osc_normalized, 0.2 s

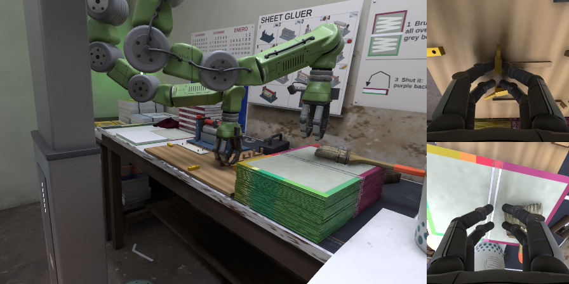R 448 -393 1037, 0 -1 -100, 98 22 0, 14, tips 18 -15 147, 18 15 147, -18 15 146, -18 -15 146. L 382 -112 886, 0 0 -100, 100 -4 0, 10, tips 18 13 147, 18 -13 147, -18 -11 147, -18 11 147. Base. Camera -251 -766 1185, 63 74 -25, 77 -64 5

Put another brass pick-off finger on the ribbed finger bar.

[0.000, 0.000, 0.000, 0.000, 0.000, 0.000, 0.79, 0.000, 0.000, 0.000, 0.000, 0.000, 0.000, 0.000, 0.000, 0.000, 0.000, 0.000, 0.000, 0.000, 0.000, 0.000, 0.000, 0.000, 0.000, 1.00, 0.000, -0.061, -0.023, 0.000, 0.087, -0.036, 0.000, 0.084, -0.039, 0.000, -0.085, -0.039, 0.000, 0.000, 0.000]
